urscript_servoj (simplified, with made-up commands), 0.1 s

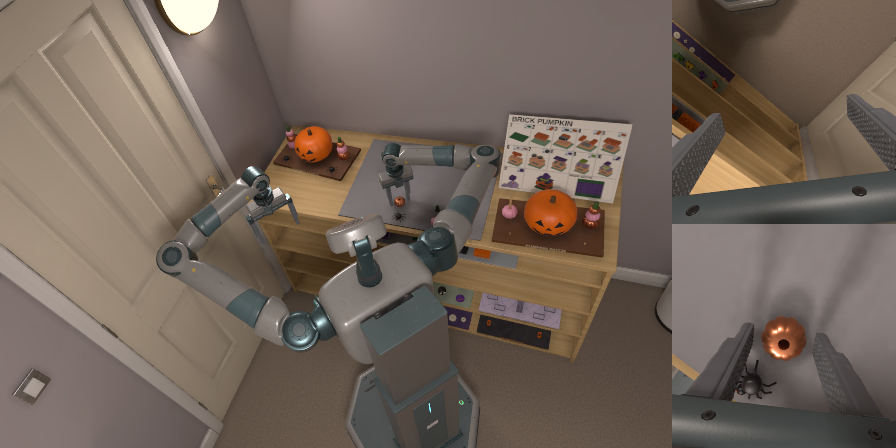R joints 79 62 -84 109 -96 88 61, 556 -384 38, 0 0 -100, -25 -97 0, 62. L joints 113 34 -87 111 -66 97 -100, 507 127 293, 0 0 -100, 0 100 0, 128. Torso joints 674. Base. Camera -650 233 1581, 62 -17 -76, -47 -86 -20
right: servoj([1.3820, 1.0871, -1.4583, 1.8969, -1.6748, 1.5430, 1.0597])
right: rq_move(131)
left: servoj([1.9734, 0.5886, -1.5199, 1.9460, -1.1575, 1.6975, -1.7481])
left: rq_move(0)
set_torso([0.674])
set_base([0.000, 0.000, 0.0000])

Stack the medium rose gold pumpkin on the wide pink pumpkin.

right: servoj([1.3624, 1.0874, -1.4636, 1.8952, -1.6920, 1.5223, 1.0592])
set_base([0.000, 0.000, 0.0001])
